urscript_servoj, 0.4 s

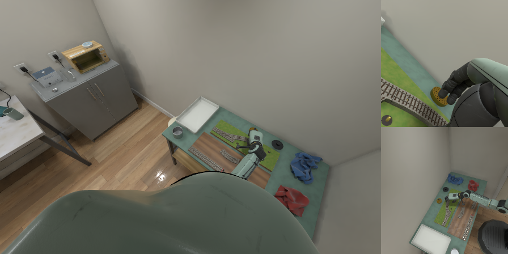R joints 18 13 76 27 -37 -37, 717 -124 84, 33 -4 -94, 94 8 33, 52, tips 20 21 149, 31 92 150, 8 91 150, -13 48 79. Torso joints 737. Base. Camera 93 33 946, 50 26 -82, 46 -89 0
servoj([0.3132, 0.2281, 1.3249, 0.4682, -0.6510, -0.6459])
rq_move(141)
set_thumb([0.020, 0.021, 0.149])
set_index([0.031, 0.092, 0.150])
set_middle([0.008, 0.091, 0.150])
set_ring([-0.013, 0.048, 0.079])
set_torso([0.737])
set_base([0.000, 0.000, 0.0000])

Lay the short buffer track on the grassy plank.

servoj([0.3893, 0.0657, 1.4076, 0.9350, -0.4626, -1.1461])
rq_move(142)
set_ring([-0.013, 0.048, 0.080])
